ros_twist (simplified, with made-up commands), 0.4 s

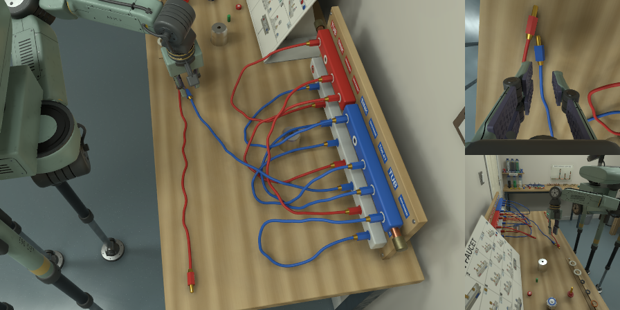R 521 216 80, 5 16 -99, 97 21 8, 26. Base. Camera 516 -519 935, 8 51 -86, 99 -16 0

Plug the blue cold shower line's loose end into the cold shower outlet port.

twist: {linear: {x: -0.016, y: 0.022, z: -0.042}, angular: {x: 0.01, y: -0.08, z: 0.11}}
gripper: {position: 0.026}
cmd_vel: {linear: {x: 0.000, y: 0.000}, angular: {z: 0.000}}
